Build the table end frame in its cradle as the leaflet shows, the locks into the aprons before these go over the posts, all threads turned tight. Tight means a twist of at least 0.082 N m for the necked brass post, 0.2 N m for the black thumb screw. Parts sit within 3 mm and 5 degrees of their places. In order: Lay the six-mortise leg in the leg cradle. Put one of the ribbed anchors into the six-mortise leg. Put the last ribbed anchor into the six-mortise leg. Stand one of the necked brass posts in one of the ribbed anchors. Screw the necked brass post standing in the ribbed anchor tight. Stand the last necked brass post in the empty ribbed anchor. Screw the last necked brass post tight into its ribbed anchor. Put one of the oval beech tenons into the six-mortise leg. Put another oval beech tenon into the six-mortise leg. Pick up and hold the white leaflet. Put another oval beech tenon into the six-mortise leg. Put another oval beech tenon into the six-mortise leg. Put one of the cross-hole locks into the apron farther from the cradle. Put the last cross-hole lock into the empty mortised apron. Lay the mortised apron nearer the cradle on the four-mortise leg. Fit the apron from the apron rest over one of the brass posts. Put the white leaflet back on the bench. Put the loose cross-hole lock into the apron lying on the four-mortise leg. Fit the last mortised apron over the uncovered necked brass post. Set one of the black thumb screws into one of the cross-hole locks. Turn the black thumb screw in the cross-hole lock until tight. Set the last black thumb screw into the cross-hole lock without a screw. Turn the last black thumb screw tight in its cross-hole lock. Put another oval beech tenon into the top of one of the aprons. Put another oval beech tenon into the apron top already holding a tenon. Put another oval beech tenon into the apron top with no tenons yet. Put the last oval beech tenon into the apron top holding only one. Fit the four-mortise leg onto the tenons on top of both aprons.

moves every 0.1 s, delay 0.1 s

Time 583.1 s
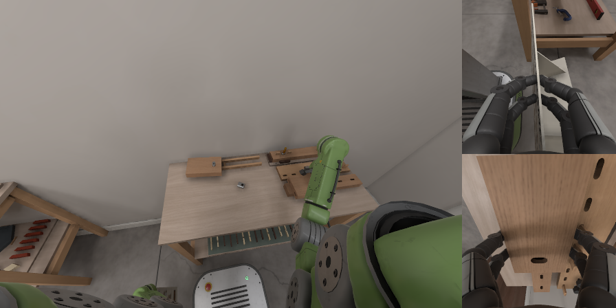C548 R600657347517599502484500599098t519442647i518557647m482556647r482443646e560623280 L420756200510571430401502488000t518503645i518491645m482491645r482504645e455647234

Rt500499500i500501500m500501500r500499500
Rt500498500i500501500m500501500r500499500
Rt500498500i500502500m500502500r500498500
Rt500492500i500508500m500508500r500492500
Rt500494500i500506500m500506500r500494500
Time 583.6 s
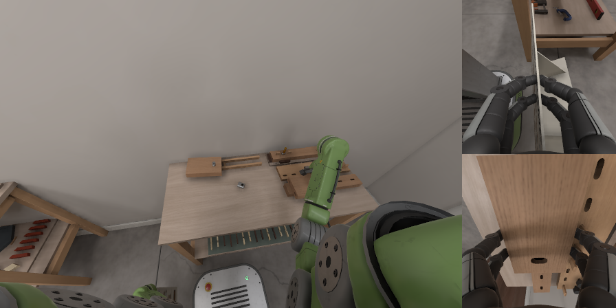C548 R600657347516599503483500599105t519439647i518560647m482560647r482439646e560623279 L420756200510571430401502488000t518503645i518491645m482491645r482504645e455647234

Rt500497500i500504500m500504500r500497500
hold
R500496499
R500489499
R500481499
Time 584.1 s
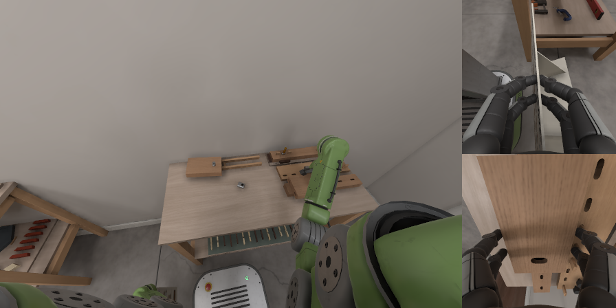C548 R600657347516599503483500599115t519434647i518565647m482565647r482435646e560622280 L420756200510571430401502488000t518503645i518491645m482491645r482504645e455647234

R500474499e501479503 Le501501500
R500476499e501479502
Re500488501
R500496499
